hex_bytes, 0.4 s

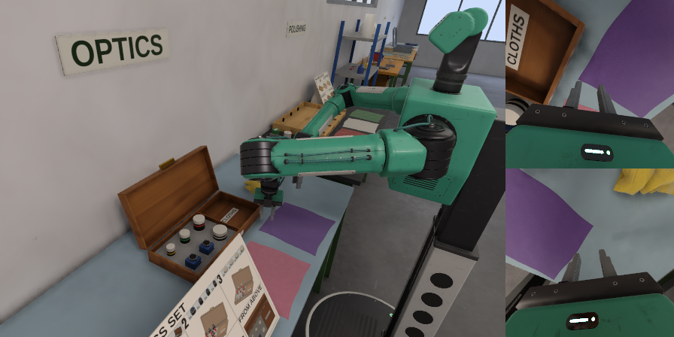R 244 717 1184, -1 100 0, -25 0 97, 36. L 103 763 989, 0 100 0, 99 0 -12, 31. Base. Camera 829, 3 48 88, 100 -6 0

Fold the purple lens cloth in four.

99777C8E38027FD4E9B707F67FE888800800800B6D800800800
